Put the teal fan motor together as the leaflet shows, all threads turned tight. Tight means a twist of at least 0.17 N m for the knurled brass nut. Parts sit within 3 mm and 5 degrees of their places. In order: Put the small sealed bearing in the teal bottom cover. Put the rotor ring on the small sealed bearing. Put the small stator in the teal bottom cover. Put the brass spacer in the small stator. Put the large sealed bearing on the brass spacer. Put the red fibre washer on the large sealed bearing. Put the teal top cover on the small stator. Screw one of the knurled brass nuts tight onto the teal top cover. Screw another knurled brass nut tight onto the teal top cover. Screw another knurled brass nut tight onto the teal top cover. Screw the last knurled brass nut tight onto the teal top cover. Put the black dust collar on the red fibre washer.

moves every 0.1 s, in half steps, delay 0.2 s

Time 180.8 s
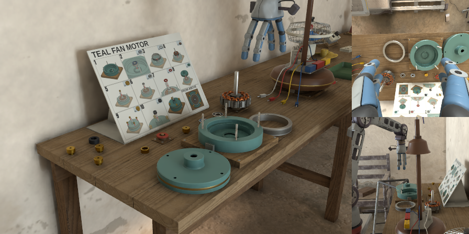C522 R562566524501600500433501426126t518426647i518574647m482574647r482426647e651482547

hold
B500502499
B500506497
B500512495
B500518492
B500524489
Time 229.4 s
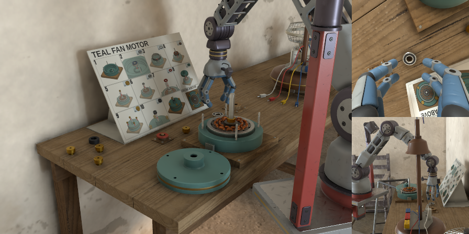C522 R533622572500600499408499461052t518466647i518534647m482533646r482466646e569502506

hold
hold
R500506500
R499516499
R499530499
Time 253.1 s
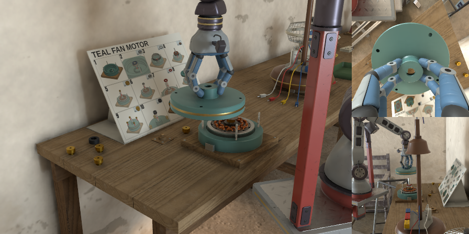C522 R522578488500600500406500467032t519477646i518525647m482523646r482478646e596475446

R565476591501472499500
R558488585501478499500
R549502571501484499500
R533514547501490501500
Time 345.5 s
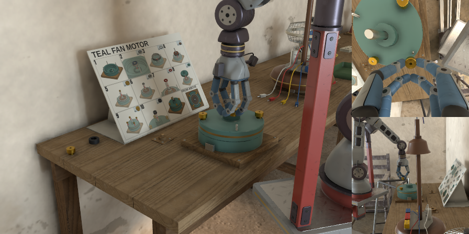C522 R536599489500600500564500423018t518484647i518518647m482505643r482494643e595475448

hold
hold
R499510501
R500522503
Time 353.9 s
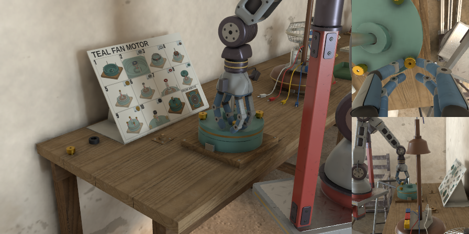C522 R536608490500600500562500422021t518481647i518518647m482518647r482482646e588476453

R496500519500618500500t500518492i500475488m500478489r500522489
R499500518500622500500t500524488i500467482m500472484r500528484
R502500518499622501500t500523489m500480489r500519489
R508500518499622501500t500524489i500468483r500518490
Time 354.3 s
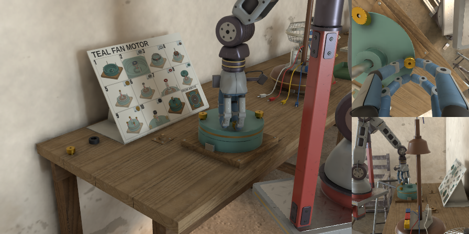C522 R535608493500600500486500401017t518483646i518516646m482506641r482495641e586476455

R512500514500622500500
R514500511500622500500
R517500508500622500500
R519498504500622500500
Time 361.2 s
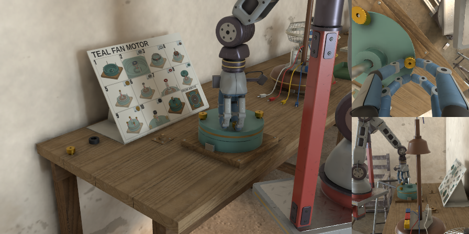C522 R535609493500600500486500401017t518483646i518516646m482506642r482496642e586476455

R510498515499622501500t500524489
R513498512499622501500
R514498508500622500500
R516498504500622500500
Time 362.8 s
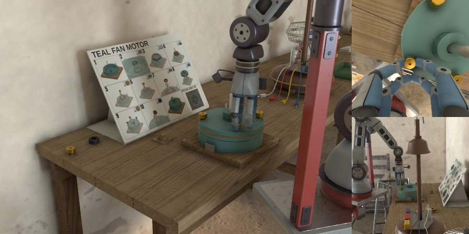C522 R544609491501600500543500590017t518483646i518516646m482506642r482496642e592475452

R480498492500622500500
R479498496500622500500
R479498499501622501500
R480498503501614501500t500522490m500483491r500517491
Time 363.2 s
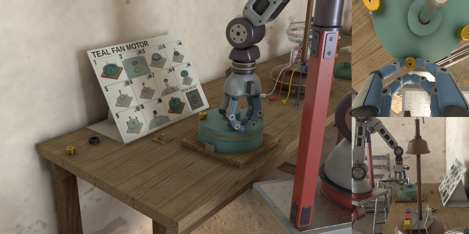C522 R541609488501600500597499523017t518484646i518517647m482506642r482496642e591475451

R487498505500572503500
R494498503499528501500
Rt500520491i499470485r500516491
Ri499471486m500484492r500516492
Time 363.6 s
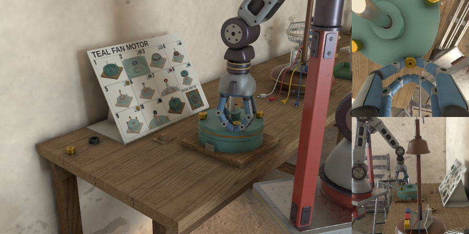C522 R538609489500600499591500458017t518484646i518517647m482506642r482496642e589476452

Rt500515494i500478490m500488494r500512494
R500498500503490500500t500505498i500492497m500496498r500504498
R501498499503482500500t500499500i500500501m500500499r500500499
R504498498500474500500i500500499m500501500r500499500
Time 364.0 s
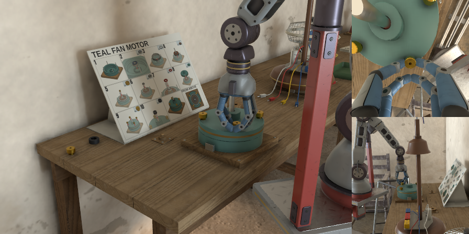C522 R538609489500600499591500458017t518484646i518517647m482507643r482496642e589476452

R506500500500462500500t500499500i500500499
R510500498500430500500t500499500i500500499r500499500
R516496498500398500500t500497500i500502500m500502500r500498500
R519496504500384500500t500496500i500503500m500507502r500491502
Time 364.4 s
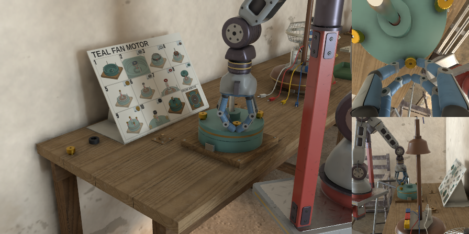C522 R539609488500600500600500491022t518482647i518520647m482509643r482494642e590476452

R517496508501380499500t500496500m500510503r500488503
R514498511501380499500t500498500i500501500m500510503r500488503
R513500512500380500500m500507502r500492502
R509500517500380500500t500501500m500504501
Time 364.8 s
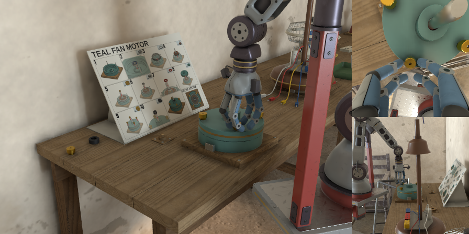C522 R542608489500600500579500561029t518478647i518523647m482516645r482485645e592475451

R505500518501380499500r500497501
R500500517501380499500
R498500517500380500500m500501500
R495500517500380500500
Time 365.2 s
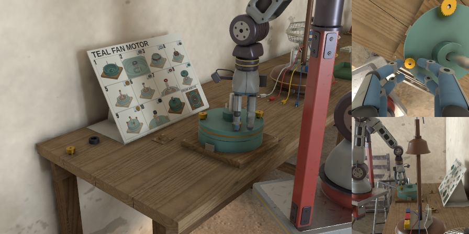C522 R544608493500600500492500600028t518478647i518523647m482521646r482479646e592475452

R491500516501380499500
R488500513501380499500
R483500509500380500500
R483500506500380500500
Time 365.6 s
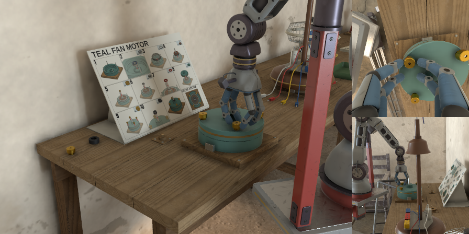C522 R542608496500600500425500567028t518478647i518523647m482522646r482478646e591476453

R482500502500380500500
R482500499500380500500
R483500495501380499500
R484500491501380499500
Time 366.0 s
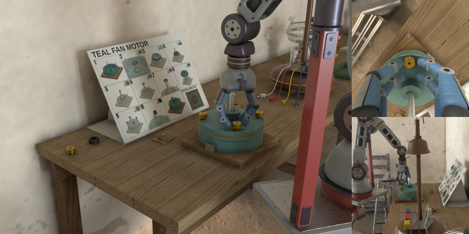C522 R538608497500600500403500474028t518478647i518523647m482522646r482478646e588476455

R485500486500380500500
R490500485500382500500
R494500483500382500500
R498500482500380500500
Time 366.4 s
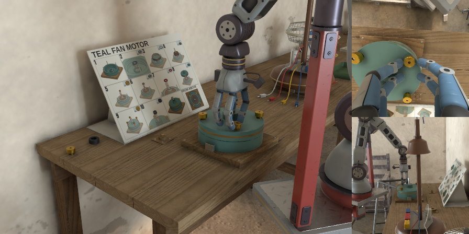C522 R535608494500600500458500409028t518478647i518523647m482522646r482478646e587476455

R501500482500380500500
R505500483500380500500
R508500486500388500500
R505500491500428500500
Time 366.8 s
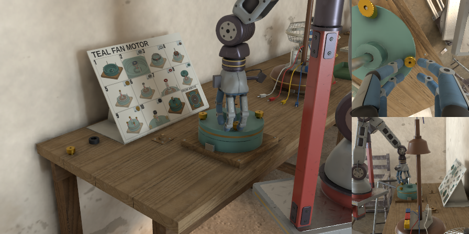C522 R535608491500600500532500405028t518478647i518523647m482522646r482478646e587476454

hold
hold
hold
R500504500500506500500t501504500i500496500m500497500r500503500
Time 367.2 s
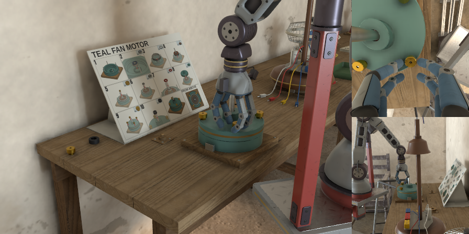C522 R536608490500600500569500427028t518478647i518523647m482522646r482478646e589476453

R500506500500512500500t501505500i500494500m500495500r500505500
R499504501500516500500t500505500
R497502503500522500500t500501500i500494500m500495500r500505500
R496500507500558500500t500505498i500493497m500495498r500505498
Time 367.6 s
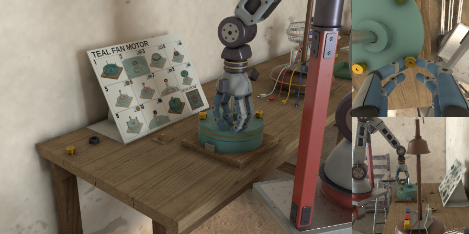C522 R536608490500600500563500423021t519482647i518519647m482518646r482482646e588476453

R495500514500598500500t500513495i500481492m500484493r500516493
R496500519500618500500t500521490i500471485m500475487r500525487
R499500518500620500500t500523489i500469484m500476487r500524487
R502500518500622500500t500524489i500468483m500481490r500519490
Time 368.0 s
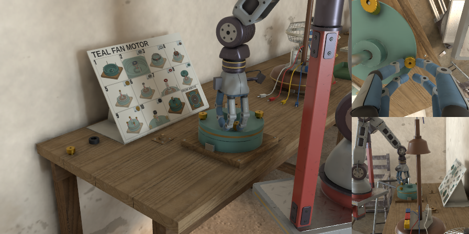C522 R535609492500600500508500400017t518483646i518517646m482506642r482494642e586476455

R506498517499622501500
R510498515499622501500
R514500511500622500500i500469484
R516500507500622500500
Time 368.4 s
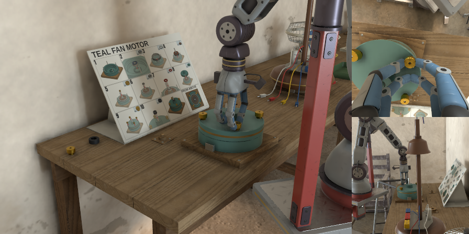C522 R536609496500600500428500431016t518483646i518516646m482505642r482495642e586477456

R516498504500622500500
R517498500499622501500
R517500497499622501500
R515498492500624500500
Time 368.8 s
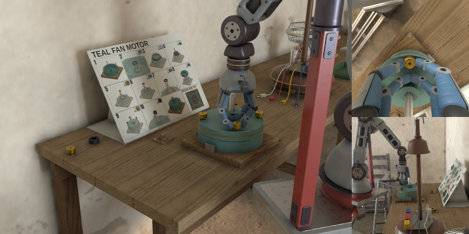C522 R540609497500600500401500512016t518483646i518516646m482505642r482495642e588476456

R512498487500624500500t501523489i499470484m500482490r500518490
R509500484500622503500
R505498483500622503500i499470485m500483491r500517491
R501498482499622501500
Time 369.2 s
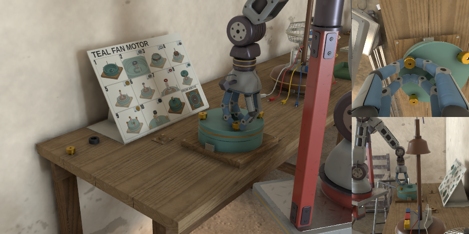C522 R543609496500600500439500579016t518483646i518516646m482505642r482495642e590476454

R497498480500622500500
R492498482500622500500
R488498483500622503500
R485498486500622503500
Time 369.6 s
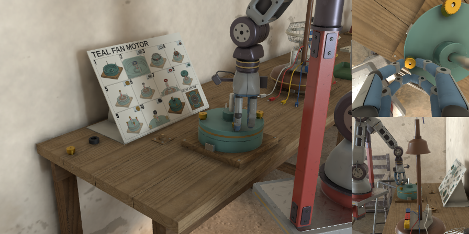C522 R544609492501600500523500597016t518484646i518516647m482505642r482495642e592475452

R483498489500622503500
R480498492500622500500t500522490i499470485
R479498496500622500500i499470485
R477498501500622503500i499470485m500484491r500516491
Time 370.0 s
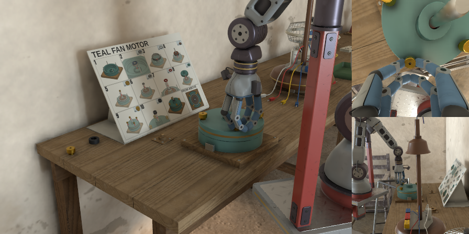C522 R542609488500600500590500544016t518484646i518516647m482505642r482495642e592475451

R480498503500612503500t501521490i499470485
R487498505500572500500i499471485m500484492r500516492
R494498503500528500500t501520491i498471485m500485492r500515492
Ri498471486
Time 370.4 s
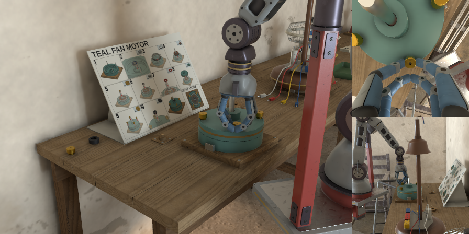C522 R538609488500600500593500463016t518484646i518517647m482505642r482495642e590476452

Ri498471486
Rt500515494i499478490m500488494r500512494
R500498500501490501500t500505498i500492497m500496498r500504498
R503498500501482501500t500499500i500500501m500501500r500499500
R503498500500474500500i500501500
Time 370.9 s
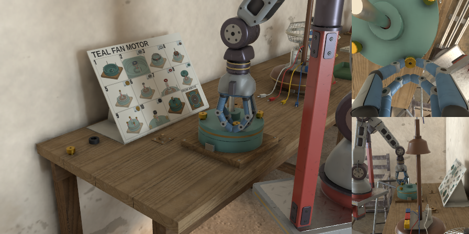C522 R538609488500600500591500458017t519484646i518517647m482505642r482495642e589476452

R506500500500462500500t500499500
R510498498501430499500i500500499m500501500r500499500
R516496498501398499500t500497500i500501499m500502500r500498500
R517496502500382500500t500495499i500503499m500508501r500492501
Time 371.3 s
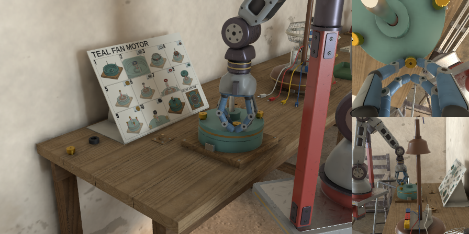C522 R538609488500600500597500475021t519482646i518520648m482507643r482493643e590476452

R517498508500380500500t500496500m500511503r500489503
R514498511501380499500t500499500i500501500m500510503r500490503
R512500514501380499500m500507502r500493502
R510500515500380500500m500504501r500496501
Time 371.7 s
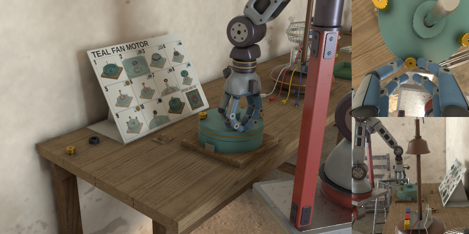C522 R542608489500600500585500552028t519477646i518522646m482514644r482486644e592475451

R506500517500380500500m500503501r500497501
R502500518501380499500
R496500519501380499500
R493500519500380500500
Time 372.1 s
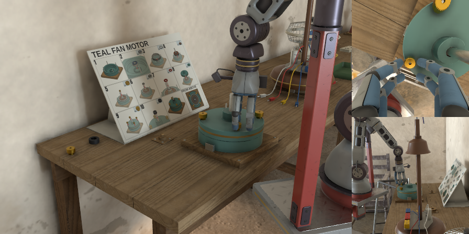C522 R544608493500600500503500600028t519478646i518522647m482521646r482479646e592475452

R491500516500380500500
R488500513501380499500
R483500509501380499500
R482500505500380500500
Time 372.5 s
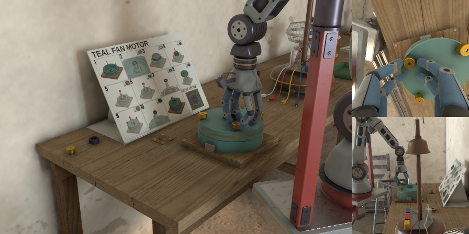C522 R543608496500600500433500574028t519478646i518522647m482521646r482479646e590476454

R482500502500380500500
R482500499500380500500
R483500495501380499500
R486500489501382499500
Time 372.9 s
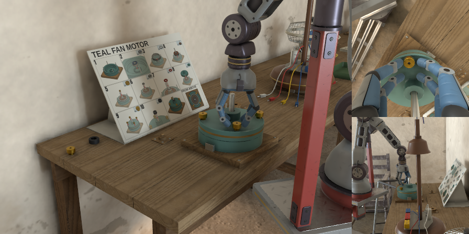C522 R539608497500600500400500496028t519478646i518522647m482521646r482479646e588476455

R487500488500382500500
R490500485500380500500
R494500483500380500500
R498500482500380500500
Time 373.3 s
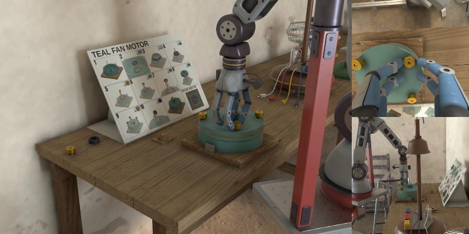C522 R536608495500600500439500421028t519478646i518522647m482521646r482479646e587476455

R501500482500380500500
R504500481500380500500
R508500486500388500500
R507500493500430500500
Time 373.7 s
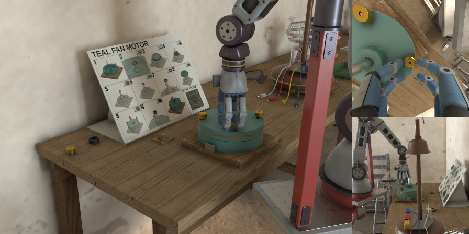C522 R535608492500600500522500402028t519478646i518522647m482521646r482479646e587476454

R503500497500474500500
hold
hold
R500504500500506500500t500501500i500498500m500499500r500501500
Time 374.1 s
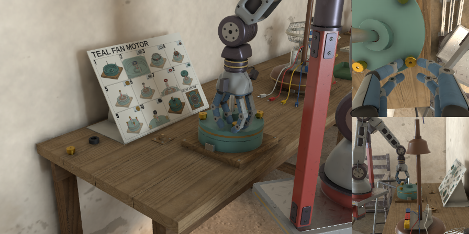C522 R536608490500600500569500427028t519478646i518522647m482521646r482479646e589476453

R499506501500512500500t500505500i500495500m500495500r500505500
R499504501500514500500t500508500i500492500m500492500r500508500
R497500503500522500500t500510500i500495500m500490500r500510500
R496500507500556500500t500499500i500500499m500495500r500505500
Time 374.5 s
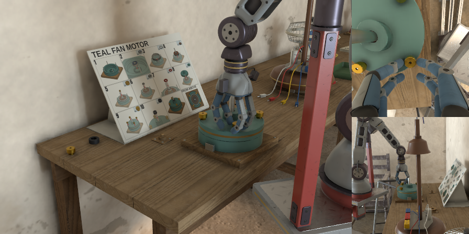C522 R536609490500600500566500425024t519480646i518520647m482520646r482480646e588476453

R493502513500594500500t500502499i500496499m500499500r500501500
R496502516500612500500t500515493i500479491m500484492r500516492
R499500518500616500500t500527487i500464481m500469481r500531481
R503500517499616501500t500535480i500455470m500462472r500538472
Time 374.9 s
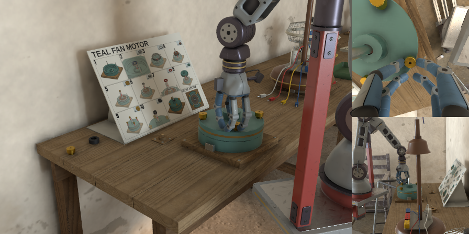C522 R535609491500600500531500405021t519481647i518519647m482513647r482487647e587476454

R506498517499616501500m500467476r500533476
R509498514500618500500
R512498511500618500500
R514498508500616500500i500457471
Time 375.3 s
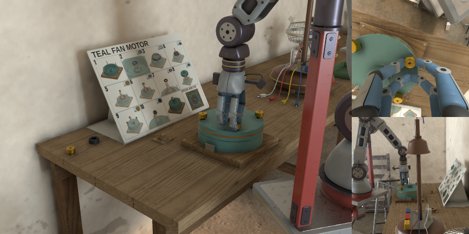C522 R535609495500600500450500414016t518484647i518516646m482505642r482495642e586477456

R516498504499616501500
R517498500499618501500
R517498497499618501500
R514498494499616501500
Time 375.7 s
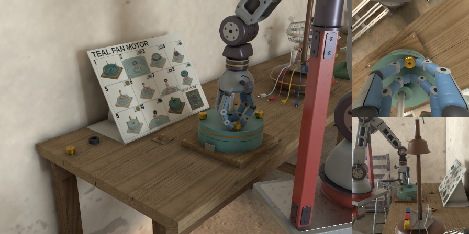C522 R539609497500600500400500492016t518483647i518516646m482505642r482495642e588476456

R512498490499616501500
R510498487499618501500
R507498484500618500500
R504498481500618500500
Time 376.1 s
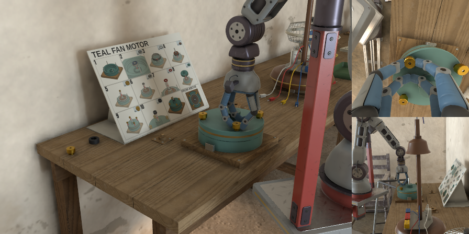C522 R543609496500600500428500569016t518483647i518516646m482505642r482495642e590476454

R498498482500616503500
R495498482500616503500
R491498483500612503500
R490498488501596501500
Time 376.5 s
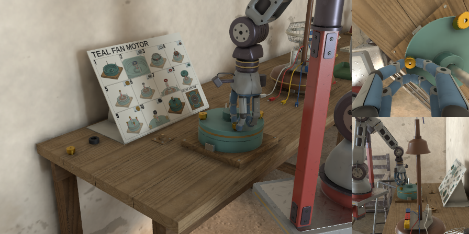C522 R544609492500600500505500600016t518484646i518516646m482505642r482495642e592475452

R490498490500576500500
R490498493499564501500
R489498495500562503500
R487498496501562501500
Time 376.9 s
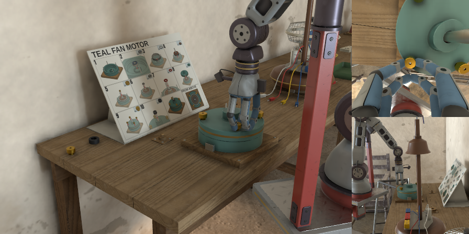C522 R544609490501600500560500580016t518484646i518516646m482505642r482495642e592475451

R487498496501562501500
R486498498501562501500
R487498499500562500500
R487498499500562500500t501533481i499456470
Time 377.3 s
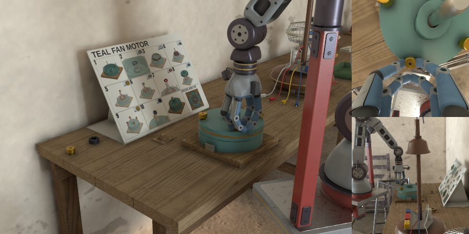C522 R542609488500600500590500545016t518484646i518516646m482505642r482495642e591475451

R487498502500562503500
R487498502500562503500
R489498503501560501500
R490498505500554500500
